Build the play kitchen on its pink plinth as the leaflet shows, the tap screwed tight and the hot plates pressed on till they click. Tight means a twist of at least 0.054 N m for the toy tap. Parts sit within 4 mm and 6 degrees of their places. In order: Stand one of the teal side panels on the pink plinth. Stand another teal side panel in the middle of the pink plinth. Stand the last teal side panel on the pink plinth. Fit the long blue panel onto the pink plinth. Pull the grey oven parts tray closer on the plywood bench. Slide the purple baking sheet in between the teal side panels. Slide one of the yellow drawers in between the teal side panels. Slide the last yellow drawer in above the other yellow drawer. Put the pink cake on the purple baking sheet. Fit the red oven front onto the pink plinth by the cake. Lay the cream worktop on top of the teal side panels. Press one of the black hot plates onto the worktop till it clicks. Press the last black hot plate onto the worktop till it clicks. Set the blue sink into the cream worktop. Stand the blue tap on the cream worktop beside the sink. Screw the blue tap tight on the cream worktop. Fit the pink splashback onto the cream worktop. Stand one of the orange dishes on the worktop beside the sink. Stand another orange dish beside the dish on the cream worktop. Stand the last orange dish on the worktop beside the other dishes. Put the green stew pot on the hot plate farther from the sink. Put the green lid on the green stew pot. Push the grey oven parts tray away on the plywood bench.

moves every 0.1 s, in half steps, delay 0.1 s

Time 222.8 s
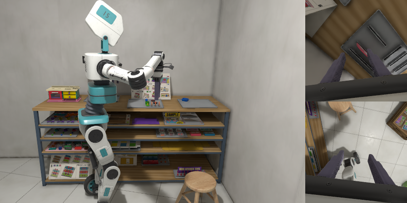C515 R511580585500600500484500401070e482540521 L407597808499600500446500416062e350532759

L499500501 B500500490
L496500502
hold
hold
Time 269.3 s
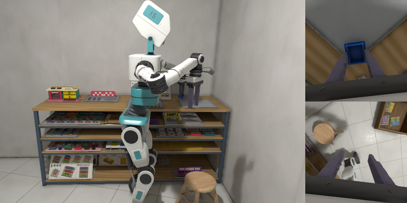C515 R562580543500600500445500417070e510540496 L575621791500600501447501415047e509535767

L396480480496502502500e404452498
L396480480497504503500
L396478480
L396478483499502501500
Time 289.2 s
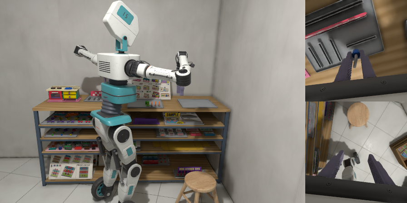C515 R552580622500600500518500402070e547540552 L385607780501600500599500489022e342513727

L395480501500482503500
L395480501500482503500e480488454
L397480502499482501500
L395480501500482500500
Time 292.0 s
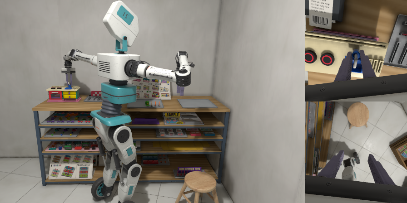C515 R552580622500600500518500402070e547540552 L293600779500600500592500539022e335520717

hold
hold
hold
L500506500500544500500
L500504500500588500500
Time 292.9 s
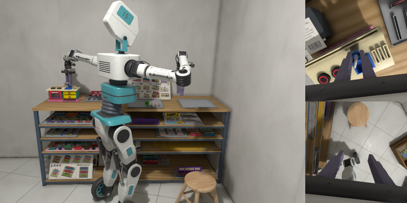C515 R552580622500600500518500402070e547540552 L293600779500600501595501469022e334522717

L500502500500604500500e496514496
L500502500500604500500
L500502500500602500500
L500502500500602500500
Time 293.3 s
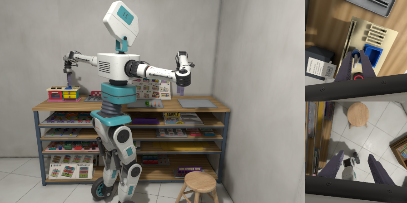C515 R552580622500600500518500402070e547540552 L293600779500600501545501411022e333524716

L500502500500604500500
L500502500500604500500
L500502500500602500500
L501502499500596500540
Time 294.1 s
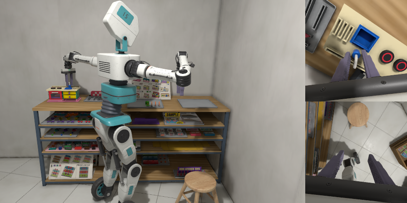C515 R552580622500600500518500402070e547540552 L293601779500600500430501429043e333526716

hold
L500498500500498500500
L500496500500484500500
L500494500500466500500
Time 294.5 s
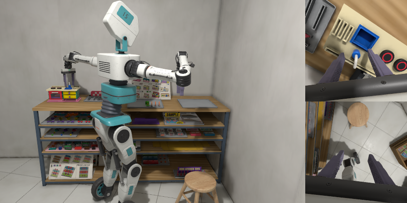C515 R552580622500600500518500402070e547540552 L293601779500600500430501428066e333526716

L500494500500438500500e499502499
L500498500500412500500
L500500500500400500500
L500500500500398500500
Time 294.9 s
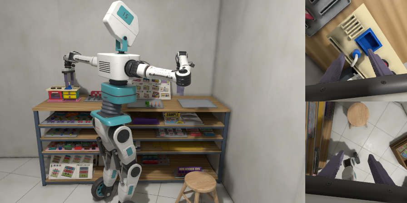C515 R552580622500600500518500402070e547540552 L293600779500600501469501405066e333525715

L500500500500400500500
L500500500500400500500
L500500500500398500500
L500500500500398500500
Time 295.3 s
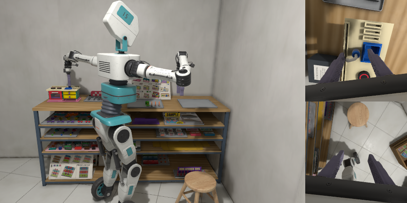C515 R552580622500600500518500402070e547540552 L293600779500600500545500410066e334523716

L500500500500400500500e501498499
L500500500500400500500
L500500500501398501500
L499500499501398501500
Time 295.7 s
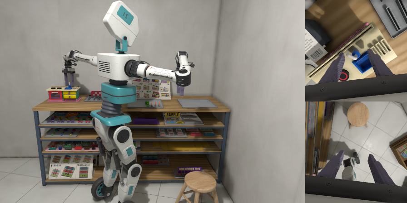C515 R552580622500600500518500402070e547540552 L293600779500600500595500467066e334522717

L499500499500400500500
L500500500500400500500
L501500501500400500500
L500500500500400500500
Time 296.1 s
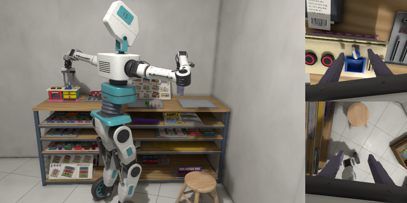C515 R552580622500600500518500402070e547540552 L293600779499600500590501543066e335520717

L499500501500398500500e504498504
L500500500500398500500
L500502500500400500500
L500500500499400501500
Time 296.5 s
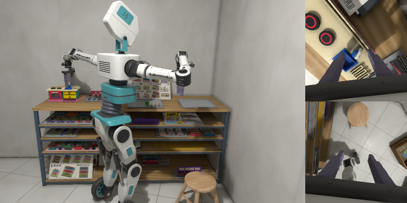C515 R552580622500600500518500402070e547540552 L293600779500600500534500594066e336519718

L501500501499400501500
L500500500500400500500
L499500499501398501500
L499500499500398500500e503496503
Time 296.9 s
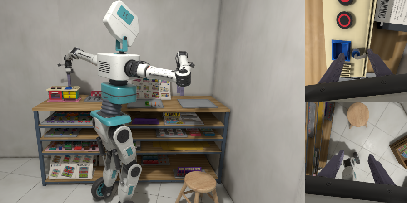C515 R552580622500600500518500402070e547540552 L293600779500600499459501591066e337517721

L501502499500400500500
L501504501500400500460
L500502500500400500460
L500502500500406500460
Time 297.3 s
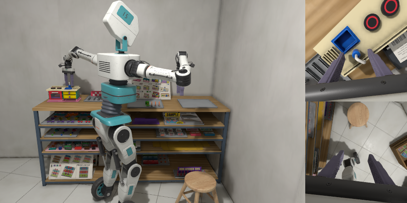C515 R552580622500600500518500402070e547540552 L293600779500600500407500536066e338515722

L500500500500442500500
L500500500500480500460
L500500500500498500470
hold
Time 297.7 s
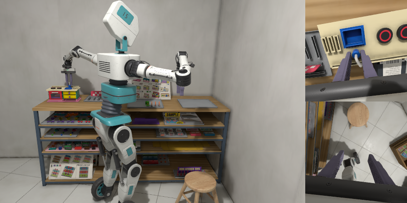C515 R552580622500600500518500402070e547540552 L293600779500600500400500491026e339514723

hold
hold
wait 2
L500500500500542500500
L500500500500586500500e491510489
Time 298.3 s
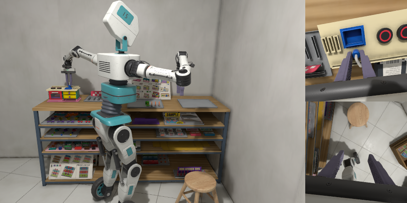C515 R552580622500600500518500402070e547540552 L293600779500600500400500491022e339514723

L500500500500600500500
L500500500500602500500
L500500500500602500500
L500500500499602499500
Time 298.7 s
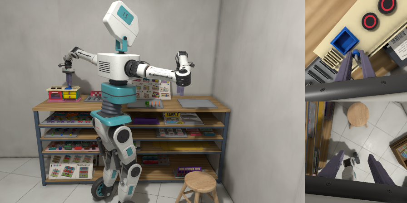C515 R552580622500600500518500402070e547540552 L293600779500600500419500559022e338516721

L500500500500602500500
L501500499500600500500
L501500499499600499500
L500500500499602499500e494516492
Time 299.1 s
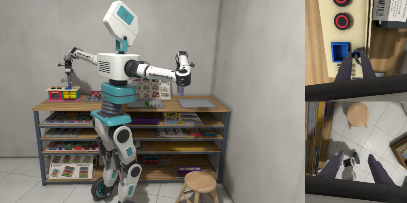C515 R552580622500600500518500402070e547540552 L293600779499600500484500599022e337517719

L500500500500602500500
L500500500500602500500
L500500500500602500500
L500500500500600500500
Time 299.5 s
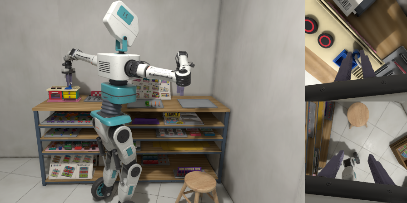C515 R552580622500600500518500402070e547540552 L293600779499600500558500581022e335520718

L500500500500600500500
L500500500500602500500
L500500500500602500500
L500500500500602500500
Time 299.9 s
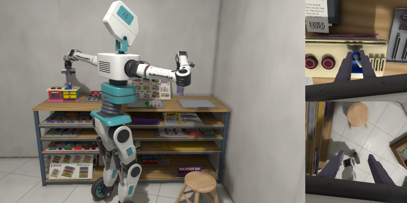C515 R552580622500600500518500402070e547540552 L293601779500600501598500517022e334521717

L500500500499602501500
L500500500500600500500e496514496
L500500500500600500500
L500500500500602500500
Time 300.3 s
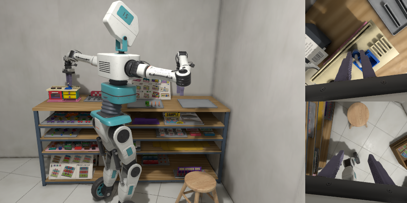C515 R552580622500600500518500402070e547540552 L293601779500600501582500443022e334523716

L500500500500602500500
L500500500500602500500
L500500500500602500500
L500500500500602500500
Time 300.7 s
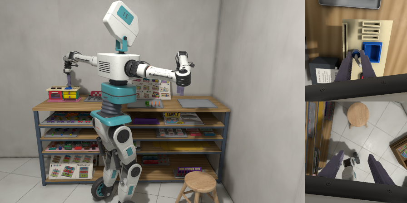C515 R552580622500600500518500402070e547540552 L293601779500600501518501402022e333525716

L500500500500600500500
L500500500500594500540
L500500500500558500540
L500500500500520500540
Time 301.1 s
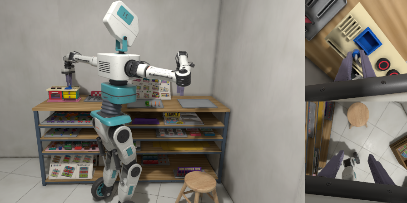C515 R552580622500600500518500402070e547540552 L293601779501600500446501416022e333526716

L500500500500504500529
hold
hold
L500498500500496500500
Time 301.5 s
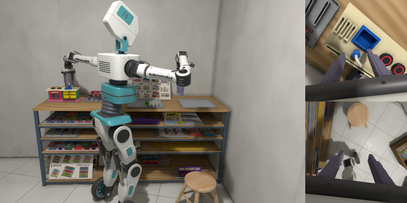C515 R552580622500600500518500402070e547540552 L293601779501600500438501421062e333526716

L500496500500484500500e499504499
L500494500500466500500
L500496500500438500500
L500498500500414500500
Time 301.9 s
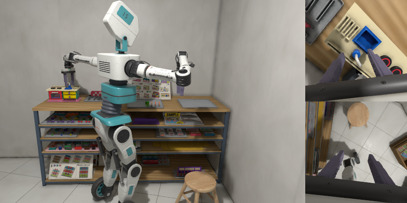C515 R552580622500600500518500402070e547540552 L293600779501600500449501414066e333526716

L500500500500404500500
L500500500500402500500
L500500500500404500500
L500500500500404500500e500498500
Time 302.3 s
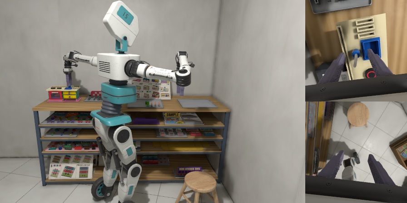C515 R552580622500600500518500402070e547540552 L293600779500600501517500401066e333524716

L500500500500402500500
L500500500500402500500
L500502500500402500500
L500502500500402500500
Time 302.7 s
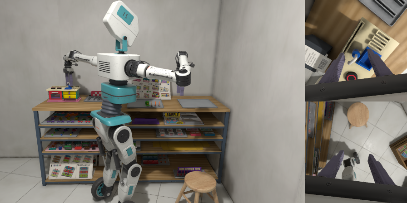C515 R552580622500600500518500402070e547540552 L293600779500600500579500439066e334523716

L500502500500404500500
L500502500501404501500
L500502500501402501500e499496499
L500502500500402500460
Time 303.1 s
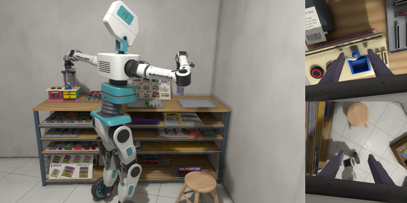C515 R552580622500600500518500402070e547540552 L293600779500600500600500509066e334521717

L500502500500402500460
L500502500500410500460
L500500500500444500500
hold
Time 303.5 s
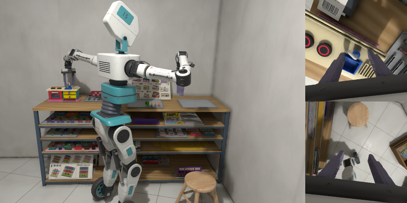C515 R552580622500600500518500402070e547540552 L293601779500600500568500573066e335520718

L500500500500498500460
L500500500500500500474
hold
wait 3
L501500501500546500500
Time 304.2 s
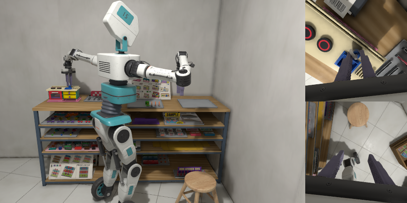C515 R552580622500600500518500402070e547540552 L293601779499600500561500579022e335520718

L501500501500592500500
L500500500500604500500
L500500500500604500500
L500500500500606500500
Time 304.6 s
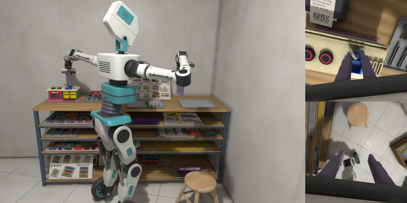C515 R552580622500600500518500402070e547540552 L293601779499600500593501536022e335521717

L500500500500606500500e493516496
L500500500499606499500
L500500500499606499500
L500500500500606500500
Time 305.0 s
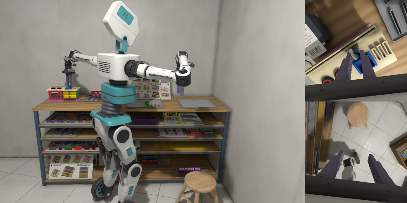C515 R552580622500600500518500402070e547540552 L293601779500600500590501457022e334523716

L500500500500606500500
L500500500499606499500
L501500499499604499500
L501500499500604500500
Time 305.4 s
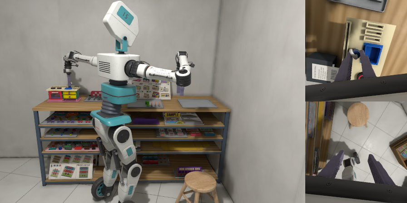C515 R552580622500600500518500402070e547540552 L293601779500600501531501405022e334525716

L501500499500606500500
L500500500499606499500
L500500500499598499540e501514501
L500500500500562500540
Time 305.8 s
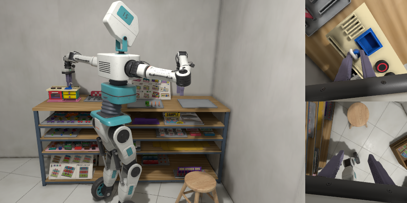C515 R552580622500600500518500402070e547540552 L293601779501600500452501412022e333526716

L500500500500522500540
L500500500499502501538
hold
hold
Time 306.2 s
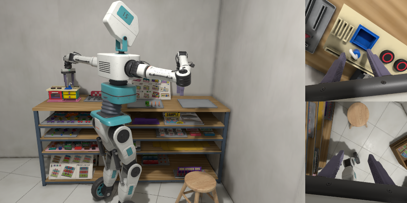C515 R552580622500600500518500402070e547540552 L293601779501600500430500428062e333527716

L500500500500498500500
L500496500500484500500
L500494500500466500500
L500494500500438500500
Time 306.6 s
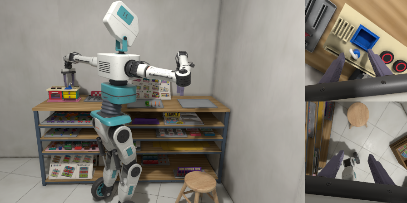C515 R552580622500600500518500402070e547540552 L293601779500600500434500425066e333527716

L500498500500412500500
L500500500500402500500
L500500500501400501500
L500500500501400501500
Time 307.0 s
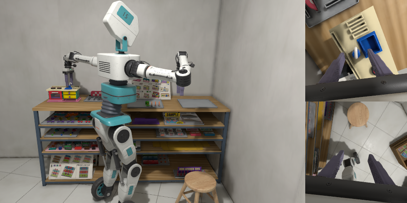C515 R552580622500600500518500402070e547540552 L293600779500600500488500401066e334525716

L500500500500400500500
L500500500500400500500e500500500
L500500500500400500500
L500500500501400501500
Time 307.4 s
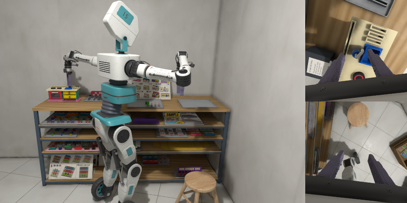C515 R552580622500600500518500402070e547540552 L293600779500600500561500421066e334524716

L500500500501400501500
L500500500500400500500
L500502500500400500500
L500502500500400500500
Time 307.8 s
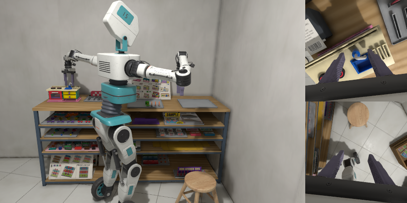C515 R552580622500600500518500402070e547540552 L293600779499600500599500485066e334522717

L499502499500400500500
L500502500501400501500e500496500
L501502501501400501500
L501502501500400500500
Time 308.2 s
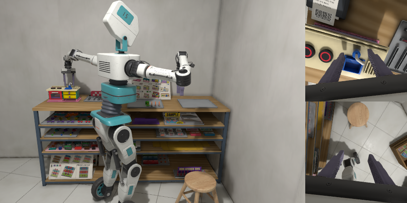C515 R552580622500600500518500402070e547540552 L293600779499600500581501558066e335520717

L500502500500400500460
L500502500500400500460
L500502500500408500460
L500500500500444500460
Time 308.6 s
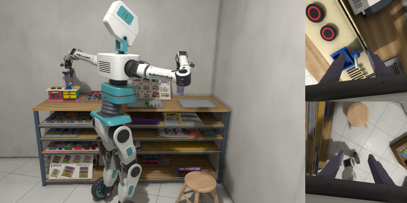C515 R552580622500600500518500402070e547540552 L293601779500600500517500598054e336519719

L500500500500480500468
hold
hold
L500500500500546500500
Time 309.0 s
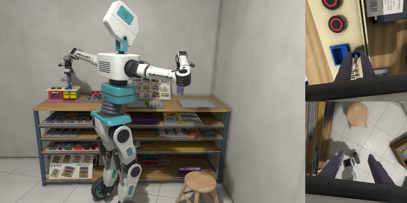C515 R552580622500600500518500402070e547540552 L293601779500600500492500600022e336518720

L500500500500590500500
L500500500500602500500e492512488
L500500500500602500500
L500500500500602500500
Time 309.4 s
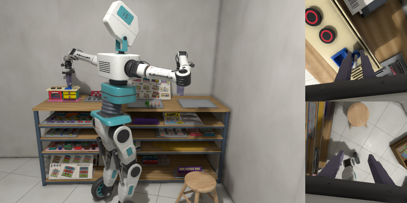C515 R552580622500600500518500402070e547540552 L293601779499600500544500590022e335520718

L500500500500604500500
L500500500500604500500
L500500500500602500500
L500500500500602500500
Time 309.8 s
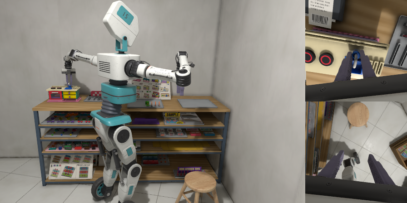C515 R552580622500600500518500402070e547540552 L293601779499600500595501532022e334521717

L500500500499604499500
L500500500499604499500
L500500500500602500500e496512496
L500500500500602500500
